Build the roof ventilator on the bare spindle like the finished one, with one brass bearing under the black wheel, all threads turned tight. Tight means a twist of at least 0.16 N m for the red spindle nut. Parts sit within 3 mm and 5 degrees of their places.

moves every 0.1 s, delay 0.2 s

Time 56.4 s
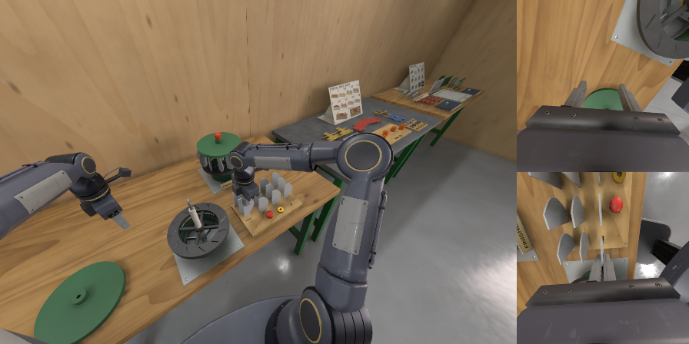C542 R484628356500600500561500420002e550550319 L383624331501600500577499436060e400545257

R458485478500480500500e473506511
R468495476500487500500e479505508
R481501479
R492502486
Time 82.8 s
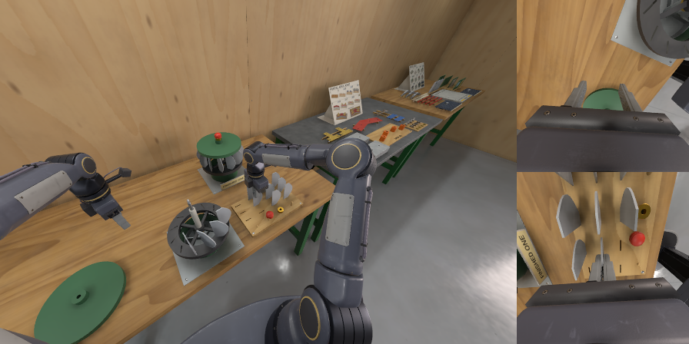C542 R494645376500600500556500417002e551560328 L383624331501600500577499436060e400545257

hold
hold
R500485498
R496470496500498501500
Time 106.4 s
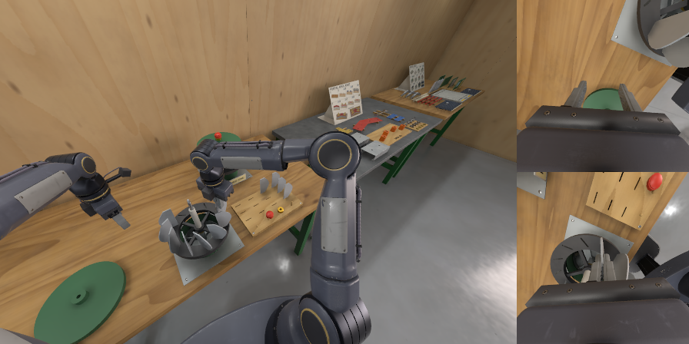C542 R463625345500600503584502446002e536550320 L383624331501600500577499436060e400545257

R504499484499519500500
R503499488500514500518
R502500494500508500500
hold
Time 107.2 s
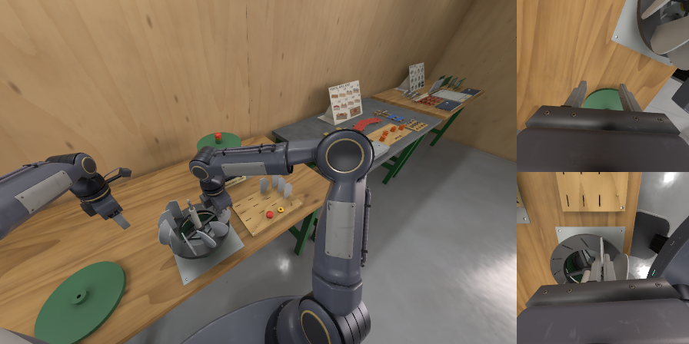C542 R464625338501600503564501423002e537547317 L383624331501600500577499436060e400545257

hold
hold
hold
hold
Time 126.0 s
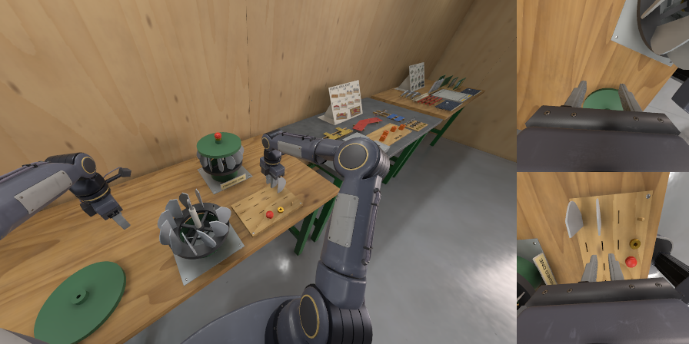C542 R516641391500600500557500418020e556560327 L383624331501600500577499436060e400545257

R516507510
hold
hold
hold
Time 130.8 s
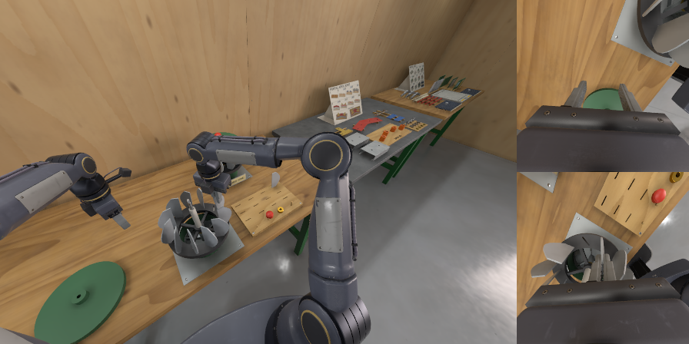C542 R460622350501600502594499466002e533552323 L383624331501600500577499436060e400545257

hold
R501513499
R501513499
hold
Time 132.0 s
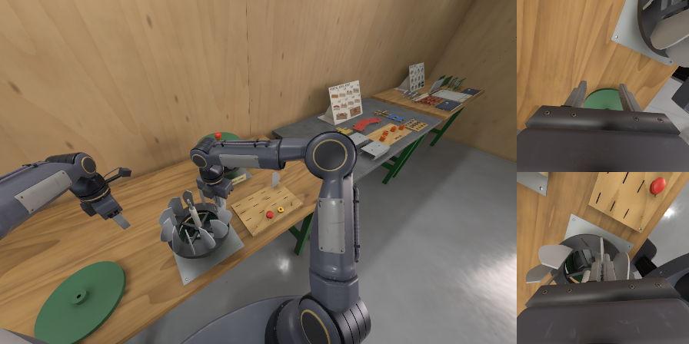C542 R462625346501600502587500450002e535549320 L383624331501600500577499436060e400545257

R505501483499520499500
R503501487500515499518
R502501492500508499500
hold
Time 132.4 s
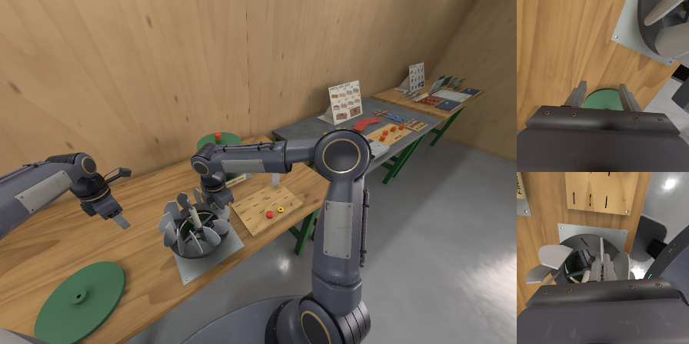C542 R464625340501600501567500426002e536546316 L383624331501600500577499436060e400545257

hold
hold
hold
hold
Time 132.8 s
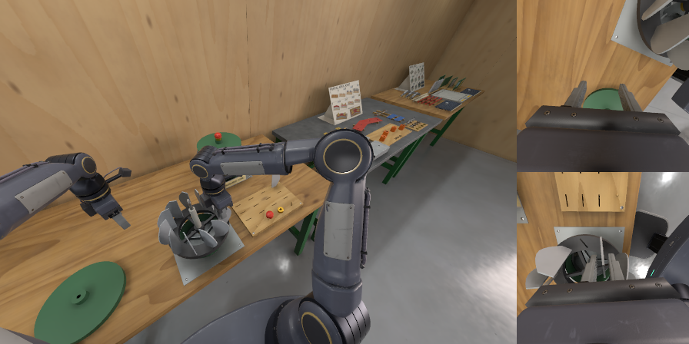C542 R465625338502600501564500423020e536546315 L383624331501600500577499436060e400545257

hold
hold
hold
hold
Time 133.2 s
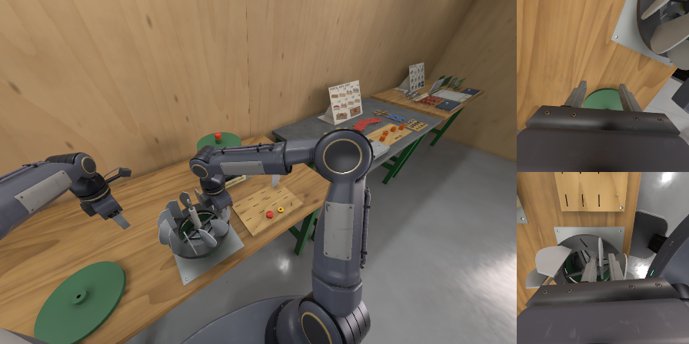C542 R465625338502600501564500423020e536546315 L383624331501600500577499436060e400545257

R503499501
R511498508
R521498517
R533499529
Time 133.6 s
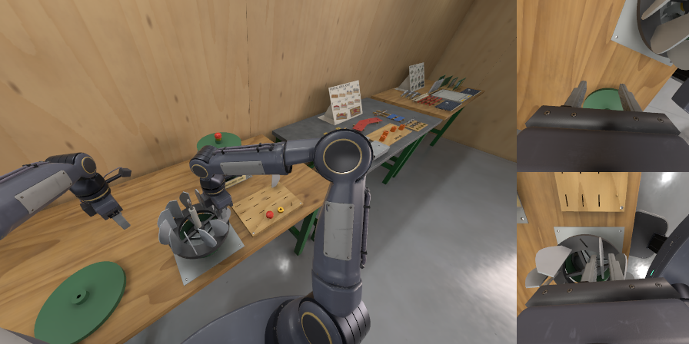C542 R465625339502600501564500423020e537546315 L383624331501600500577499436060e400545257

R539500538500501501500e523504503
R539505546500502501500
R534511551500502500500
R529515552500502500500
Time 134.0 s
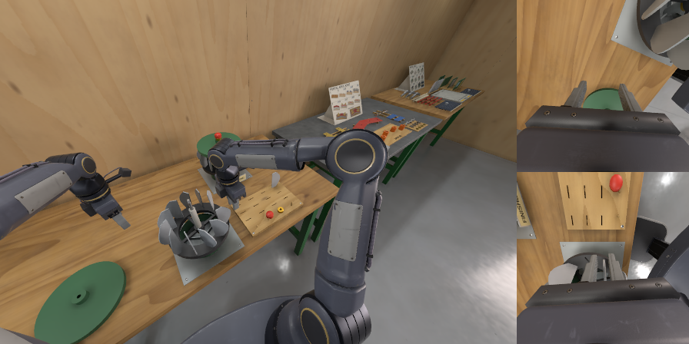C542 R479625352501600501563500422020e546547316 L383624331501600500577499436060e400545257

R529516554500503500500
R529515553500504500500
R528515552500503500500
R530517551500503501500e503527525
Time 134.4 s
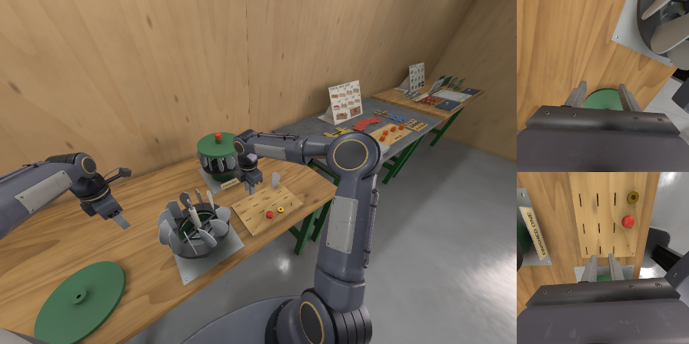C542 R491631374501600500560500420020e547554324 L383624331501600500577499436060e400545257

R533518549e505528524
R538519543501502500500e507526520
R540519537
R535516527
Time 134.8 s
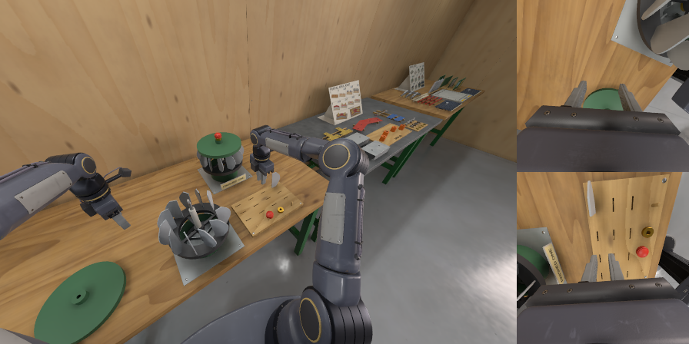C542 R504639395500600499557499418020e549565333 L383624331501600500577499436060e400545257

R527512518501500500480
R515506509
hold
hold
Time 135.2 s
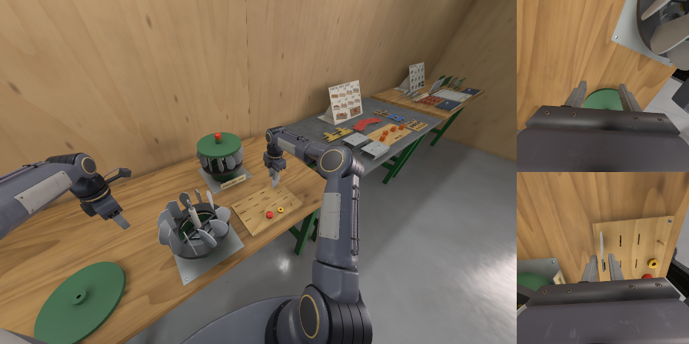C542 R517645405500600500557500418020e551570336 L383624331501600500577499436060e400545256

hold
hold
hold
hold
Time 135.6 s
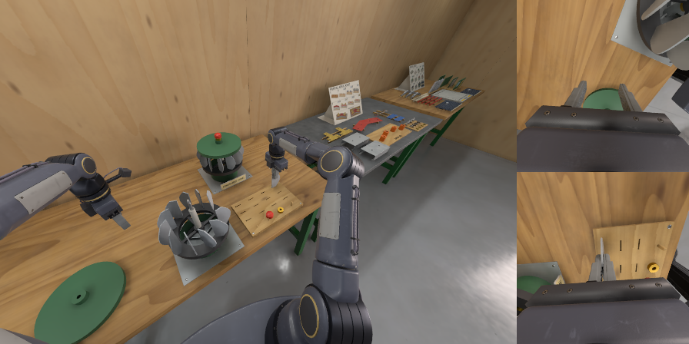C542 R518645406500600500557500417002e551570336 L383624331501600500577499436060e400545257

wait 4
R499486498
R497473496500499500500
R484467485500495500500
R471471472500490500500
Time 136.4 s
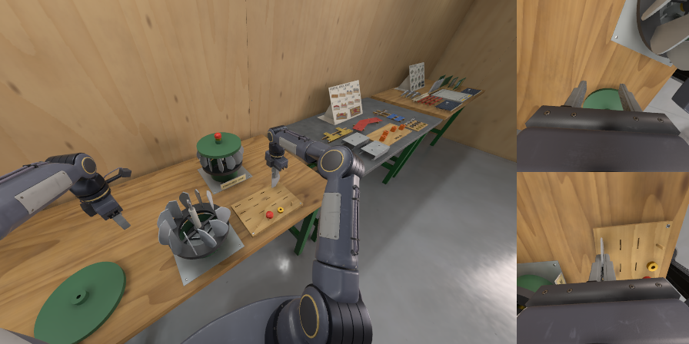C542 R517640405500600500557500418002e551568335 L383624331501600500577499436060e400545256

R461477463500487500500
R456481458499485500500e493484488
R453484456499485500500e491487490
R455485458500485500500e489489491
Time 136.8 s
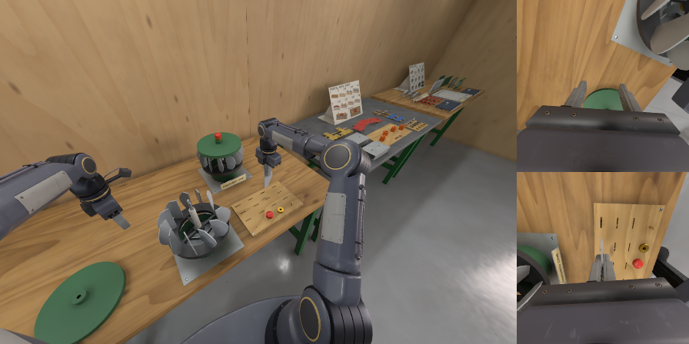C542 R502630392500600500570500429002e548560329 L383624331501600500577499436060e400545257

R455484458500485500500
R456485458499485500500
R454484457499485500500
R455485457500485500500
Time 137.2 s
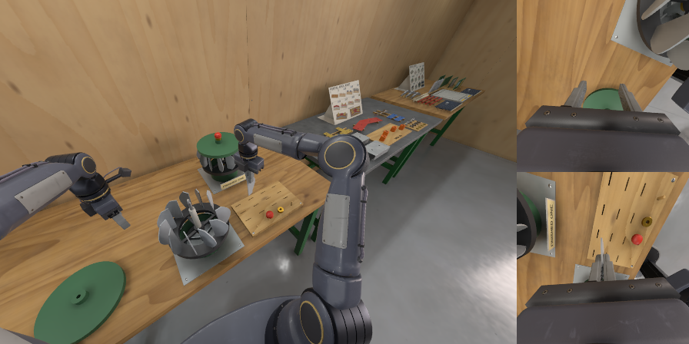C542 R483624375501600500584500446002e543555325 L383624331501600500577499436060e400545257

R458487457500487501500
R461490456500488501500e483497497
R473496462
R485501470500497500500
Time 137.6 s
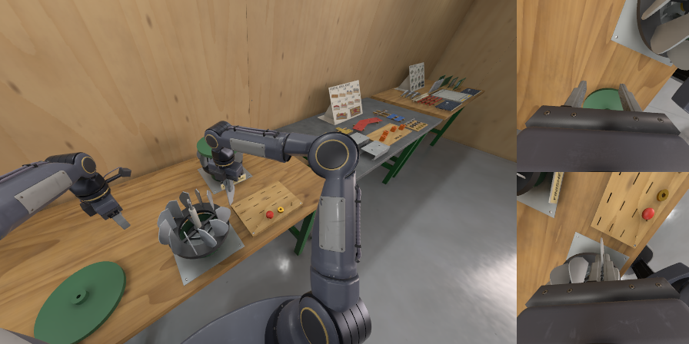C542 R465619357500600501593500463002e535552323 L383624331501600500577499436060e400545257

R495502483
hold
hold
R501499499
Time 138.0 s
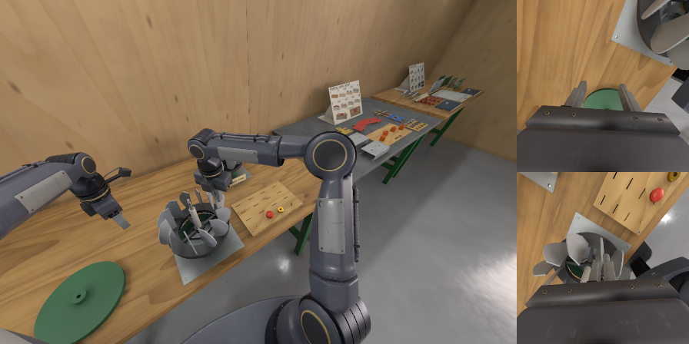C542 R461619349500600501594500465002e534551321 L383624331501600500577499436060e400545257

hold
hold
R501504501499499500500
R500509503
R499508502500499501500
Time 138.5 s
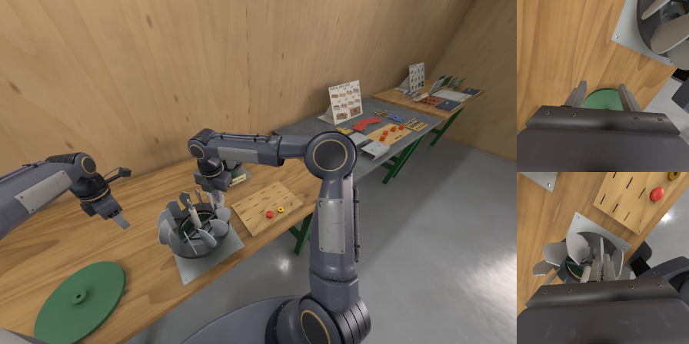C542 R461620350500600500594500466002e533551322 L383624331501600500577499436060e400545257

R499503500
R498501499
hold
R499502500
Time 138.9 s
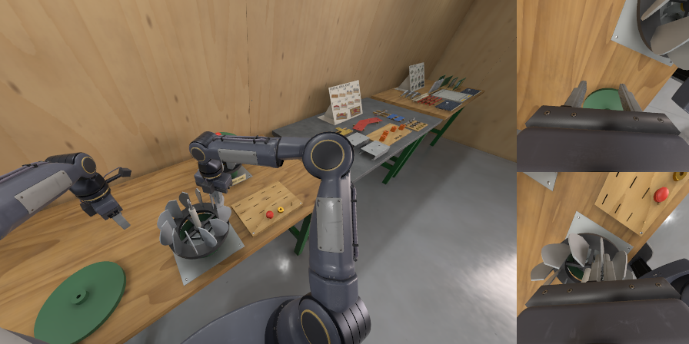C542 R460622350500600500594500467002e533552323 L383624331501600500577499436060e400545257

R501504499
R502506499
R502506498
R502504499
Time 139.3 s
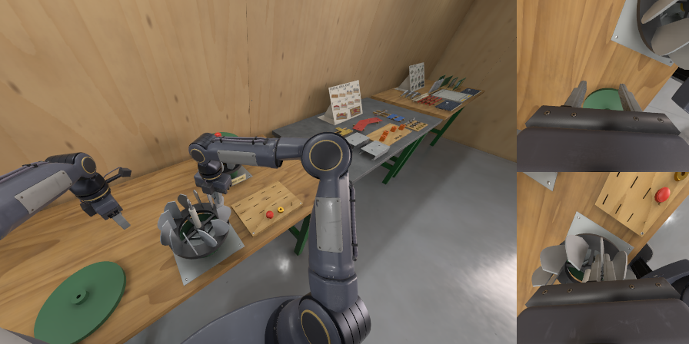C542 R460624350500600500594500467002e533552323 L383624331501600500577499436060e400545257

hold
hold
hold
hold
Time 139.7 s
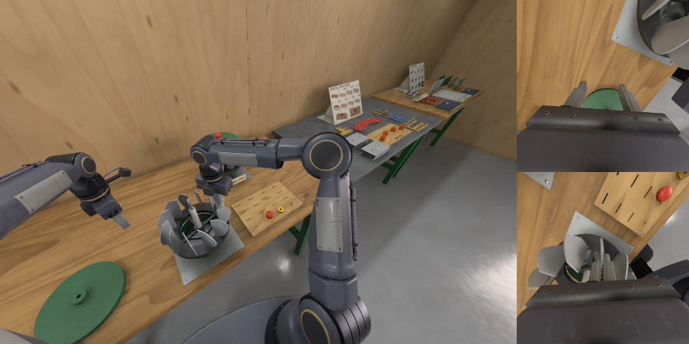C542 R460625350499600500594501467002e533552323 L383624331501600500577499436060e400545257

hold
R502500500
hold
hold
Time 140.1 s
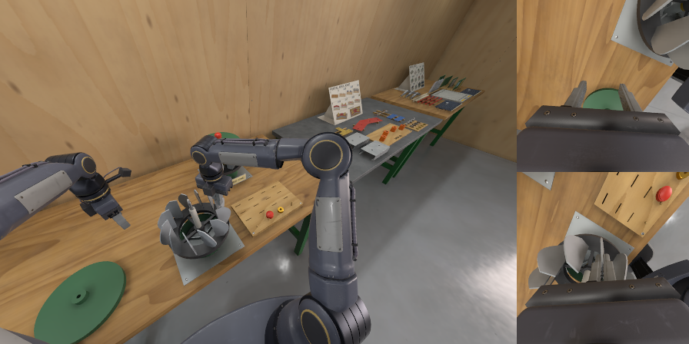C542 R460625350499600500594501467002e533552323 L383624331501600500577499436060e400545257

hold
R501500499500500499518
hold
hold
hold
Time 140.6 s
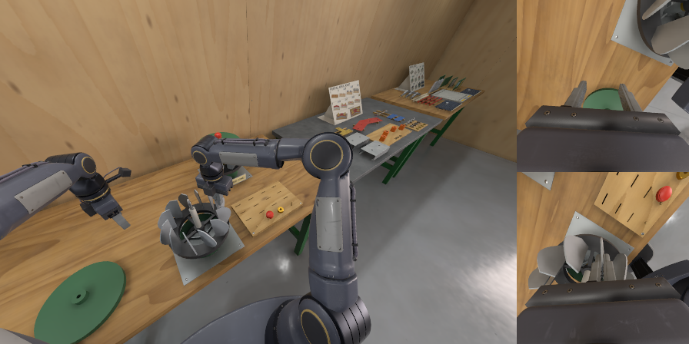C542 R460625350500600499594500467002e533552323 L383624331501600500577499436060e400545257

hold
hold
hold
hold
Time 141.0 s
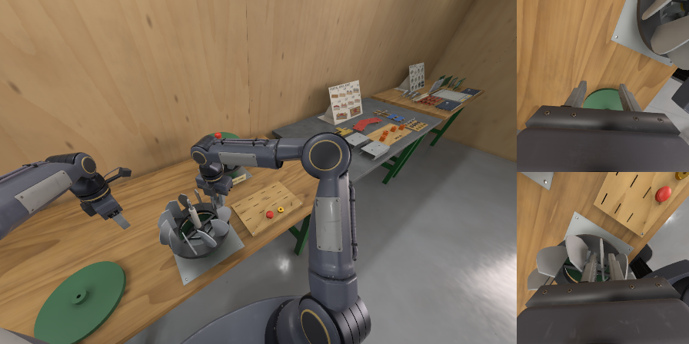C542 R461625350500600500594500467020e533552323 L383624331501600500577499436060e400545257

hold
hold
hold
hold
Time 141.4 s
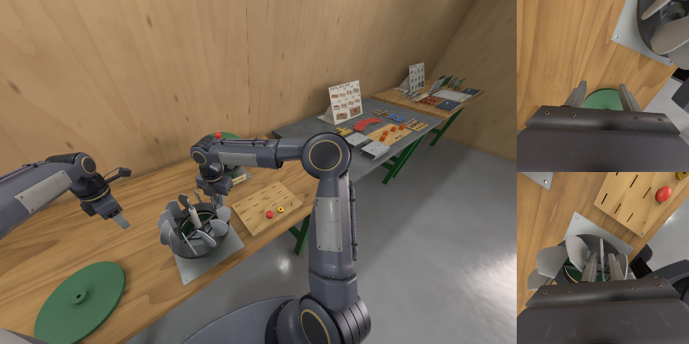C542 R461625350500600500594500467020e533552323 L383624331501600500577499436060e400545257

hold
hold
hold
R503490506 L496504490500501500496
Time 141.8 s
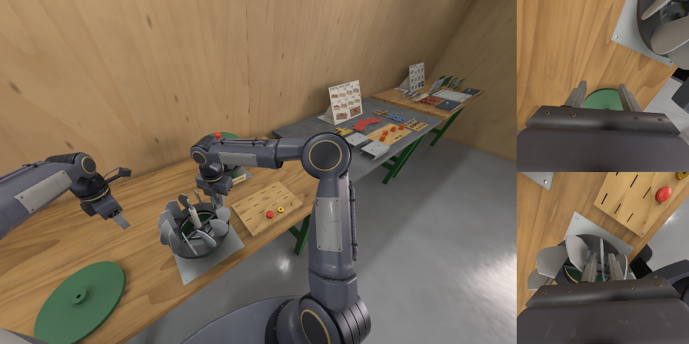C542 R461625350500600500594500467020e533552323 L383624331501600500577499436060e400545257

R506479513 L490510479
R513467520 L483517466500502500500
R520461522 L478521458500503500500
R532461517e519494493 L476524454500503500500
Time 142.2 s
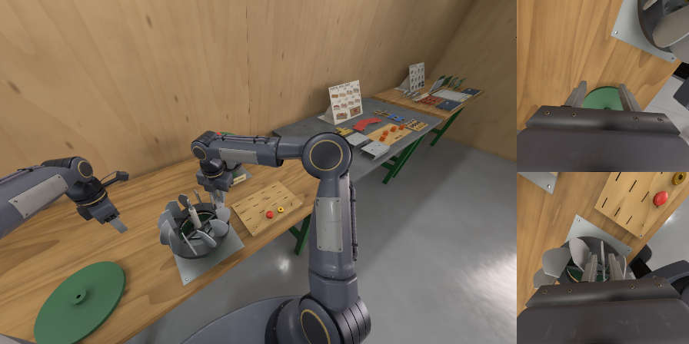C542 R462620354500600500594500467020e534552322 L380627325501600500576499436060e399544252

R542466507e528490488 L476524453500503501500
R551470499 L475525451500503501500
R553475493 L475524452500503500500
R554477491 L475525452500503500500
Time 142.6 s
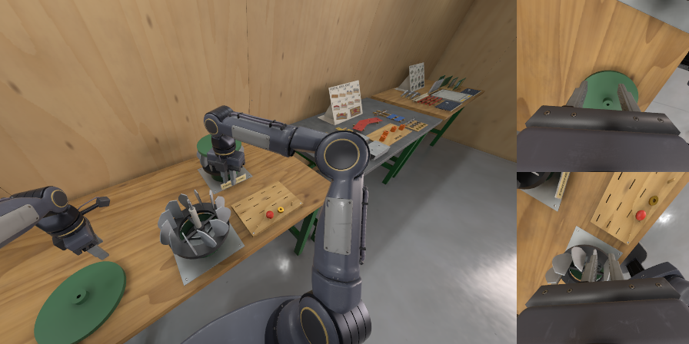C542 R476605360500600500594500467020e545548317 L370637307500600500573500432056e399542242

R551479491 L477524456500503500500
R541483492 L484523468
R529488494 L492521483500501500500
R516494497 L497514493
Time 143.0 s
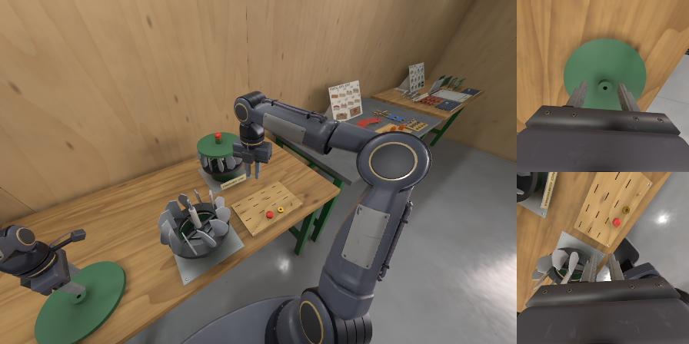C542 R497596357500600500594500467020e556542304 L359648289501600500570500429056e397543238

hold
hold
hold
R501499499
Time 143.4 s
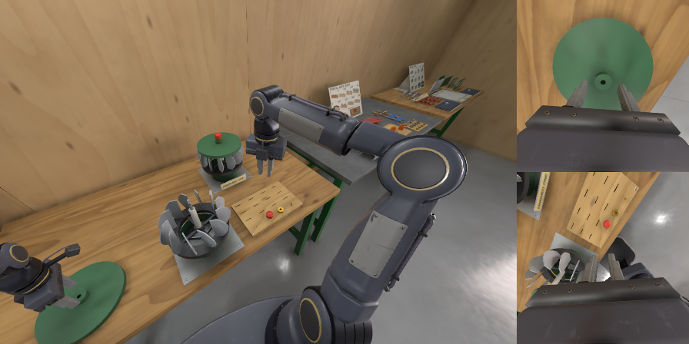C542 R502594356500600500594500467020e558541301 L358653286501600500570499429056e395544239

L501499500
L502499501
R501499499
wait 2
R501499499 L501507498
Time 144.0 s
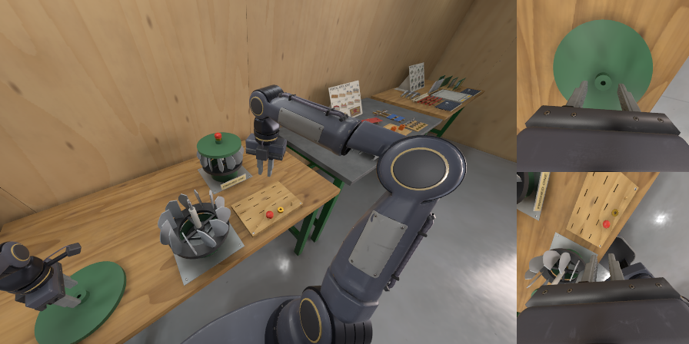C542 R502593356500600500594500467020e558541301 L358653286501600500570499429056e395544239

L501516498
L501520498
L501518499
L501511499500500501500
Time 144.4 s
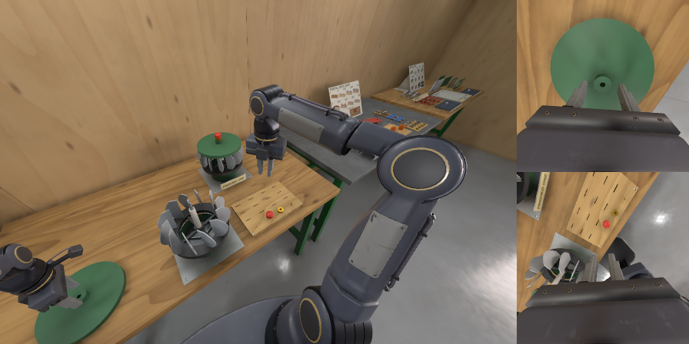C542 R502593356500600500594500467020e558541301 L358657286501600500570499429056e393546241

hold
hold
L501499500500500500460
L501500500500500500460
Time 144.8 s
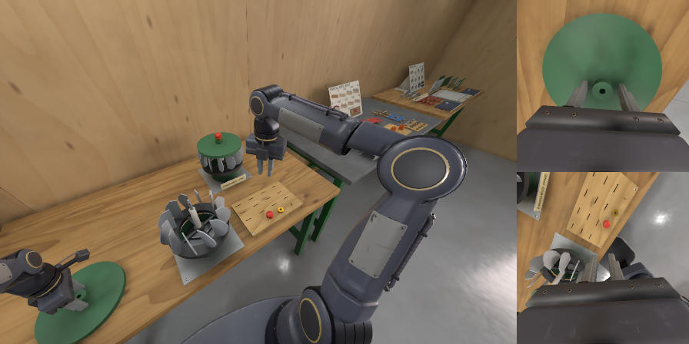C542 R502593356500600500594500467020e558541301 L359661286500600500570500429056e392547242

L500500499500500500460
L500499499
L501499499500500500460
L501499499500500500465
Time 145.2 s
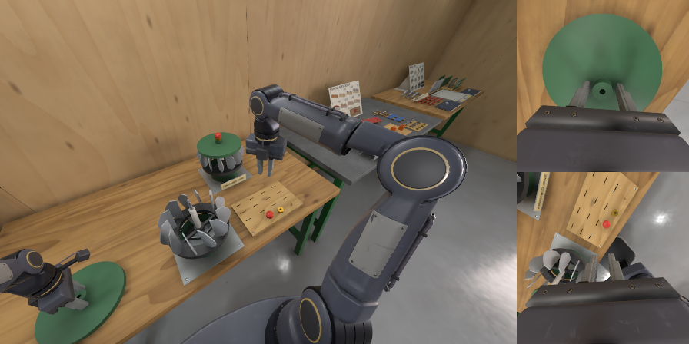C542 R502593356500600500594500467020e558541301 L358661286500600500570500429035e392547242

hold
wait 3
L502485501
L506471503
L516458510
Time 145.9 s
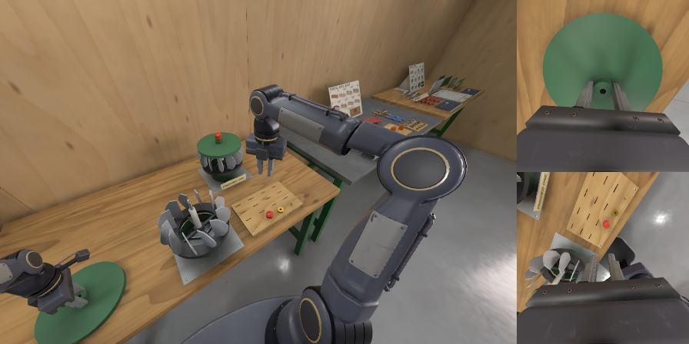C542 R502593356500600500594500467020e558541301 L359661286501600500570499429035e393546241

L528451516
L535449521
L536449521
L537448522
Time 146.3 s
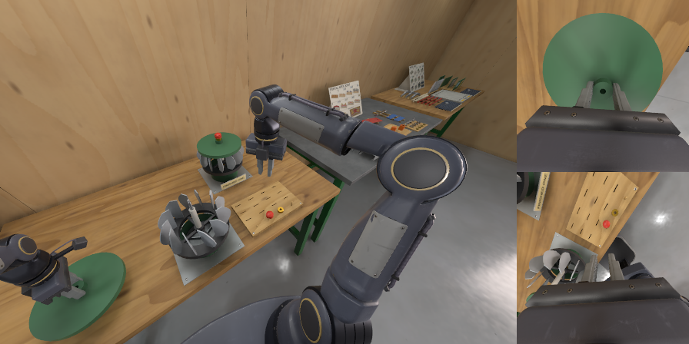C542 R502593356500600500594500467020e558541301 L366644291500600500570500429035e402540235

L537448522
L537449522
L536449521
L536450521
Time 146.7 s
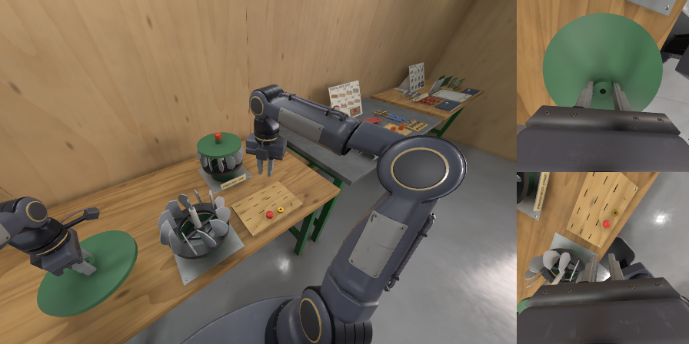C542 R502593356500600500594500467020e558541301 L381622300500600500570500429035e408537231

L538451523
L541457525
L545463527
L550472530
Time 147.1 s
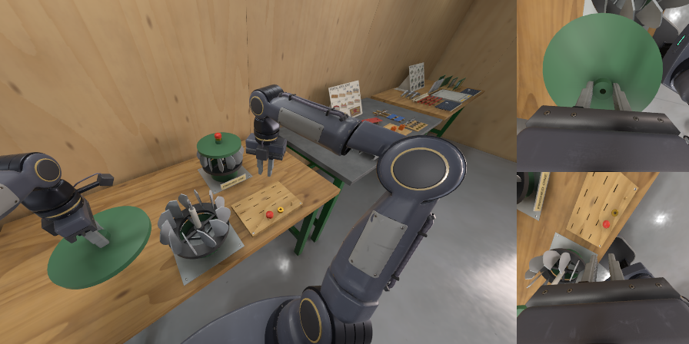C542 R502593356500600500594500467020e558541301 L397602309500600500570500429035e409537233

L552481531
L555490533
L556497533
L555502532
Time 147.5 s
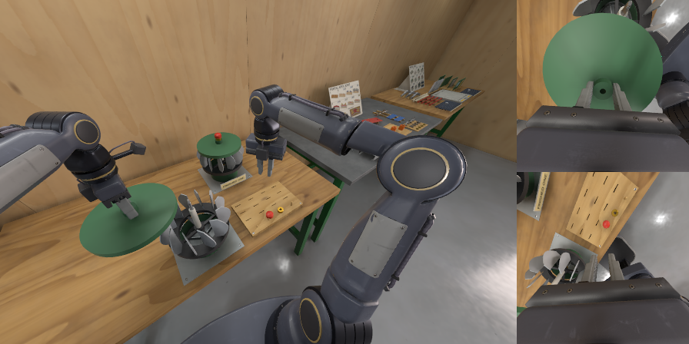C542 R502593356500600500594500467020e558541301 L417592322500600500570500429035e409538247

L551505530
L535514519
L516521508e500506513
L503517501
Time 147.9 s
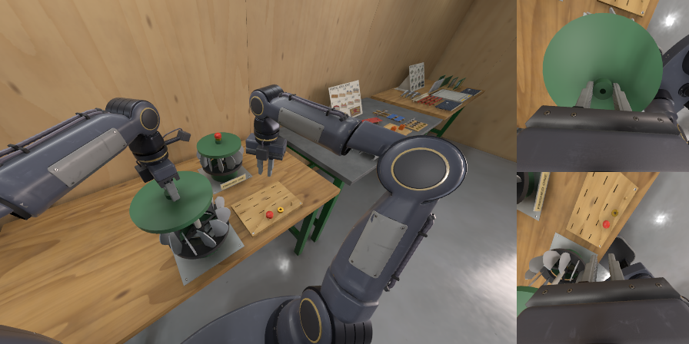C542 R502593356500600500594500467020e558541300 L439593335500600499570499429035e414540262

hold
hold
hold
hold
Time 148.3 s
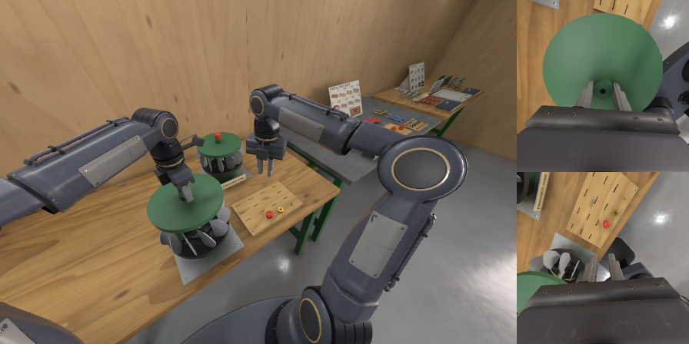C542 R502593356500600500594500467020e558541300 L441599336500600500570500429035e413541263

hold
L499499498
hold
L499499498
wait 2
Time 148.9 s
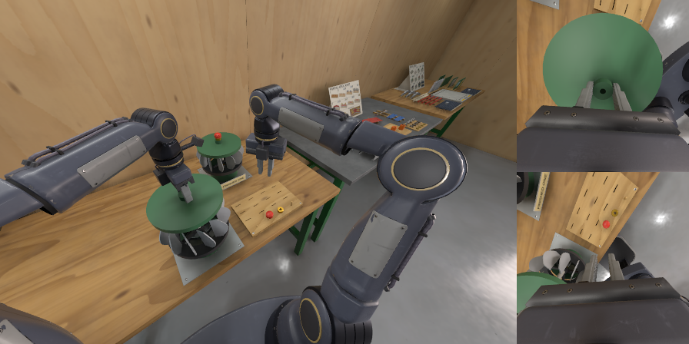C542 R502593356500600500594500467020e558541300 L441599336500600500570500429035e413541263

hold
L500500499
L501502499
L501505499
L500505499
L500505499
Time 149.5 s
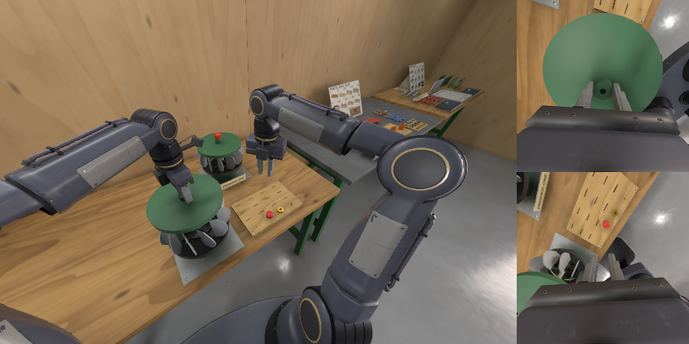C542 R502593356500600500594500467020e558541300 L441600336500600500570500429035e413541263

L500504499
L500505498
L500505498
L500505499
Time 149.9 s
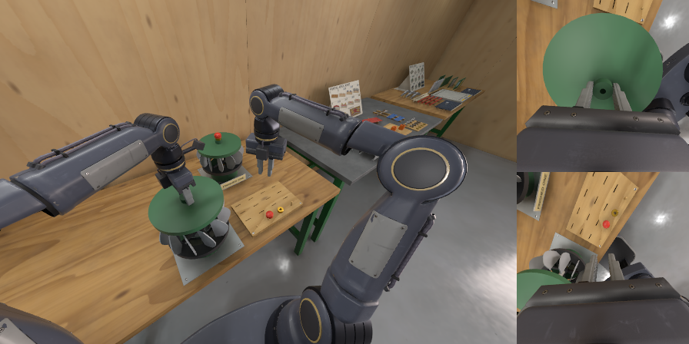C542 R502593356500600500594500467020e558541300 L441602336500600500570500429035e413541263

L500504499
L500504499
L500503498
hold
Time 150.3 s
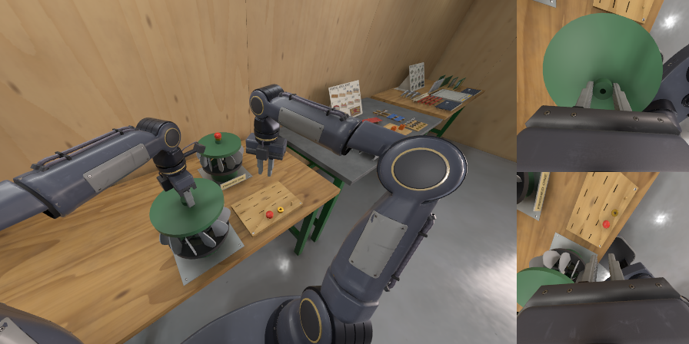C542 R502593356500600500594500467020e558541300 L441605336500600500570500429035e412542263

hold
hold
L500508498
L500517498
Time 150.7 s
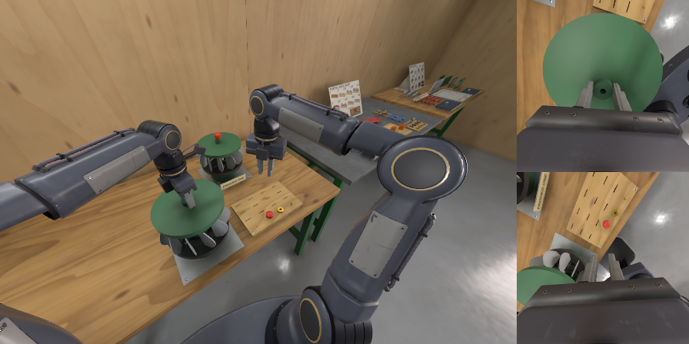C542 R502593355500600500594500467020e558541300 L441606336501600500570500429035e412542263

L500519498
L500514498
L500507498
hold
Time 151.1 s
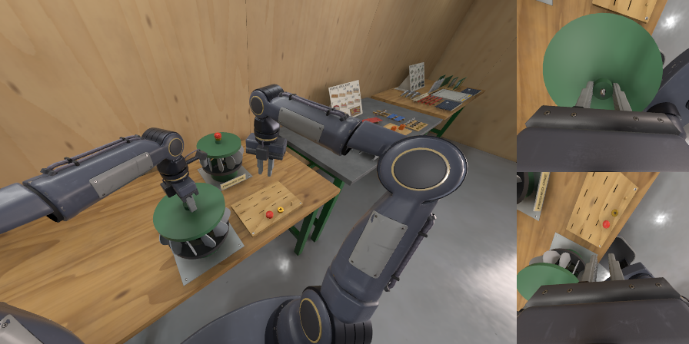C542 R502593355500600500594500467020e558541300 L441612336500600500570500429035e412542264

hold
L499499498500501500521
hold
L500499498500500500500
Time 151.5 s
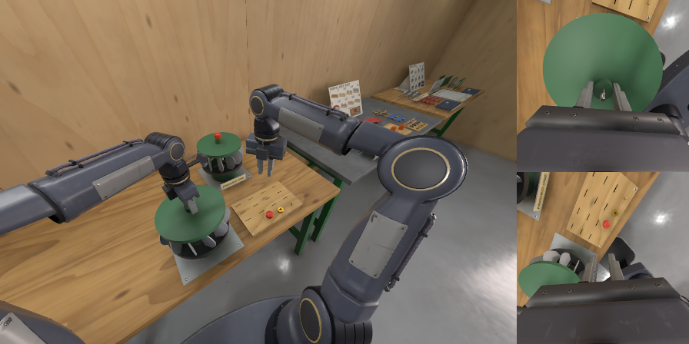C542 R502593355500600500594500467020e558541300 L441613336501600500570500428035e412542264

hold
L500500499
hold
hold
